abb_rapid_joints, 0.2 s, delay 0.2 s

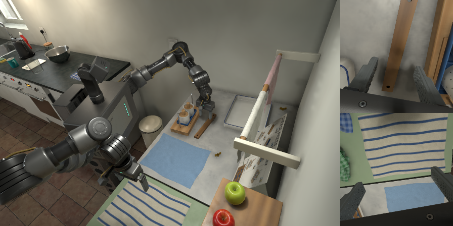R joints 160 46 -127 130 -76 45 85, 360 -331 332, 0 0 -100, -98 18 0, 110. L joints 113 38 -124 102 -68 14 -139, 528 318 101, 0 0 -100, -94 35 0, 60. Torso joints 671. Base. Camera 710 -655 1026, -30 69 -66, 95 28 -14
T_ROB_R: MoveAbsJ [159.6,46.0,-127.3,130.0,-76.0,44.9,84.5], vmax, fine, tool0;
T_ROB_R: g_MoveTo 110.0;
T_ROB_L: MoveAbsJ [113.1,38.2,-123.9,102.4,-67.5,13.7,-139.2], vmax, fine, tool0;
T_ROB_L: g_MoveTo 59.9;
Set_torso [670.5];
Set_base [0.0,0.0,0.0];

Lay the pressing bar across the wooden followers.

T_ROB_R: MoveAbsJ [159.7,46.0,-127.3,130.0,-76.0,45.0,84.5], vmax, fine, tool0;
T_ROB_L: MoveAbsJ [108.1,37.6,-125.7,101.4,-63.3,9.3,-139.0], vmax, fine, tool0;
T_ROB_L: g_MoveTo 52.7;
Set_base [-0.1,0.0,0.0];
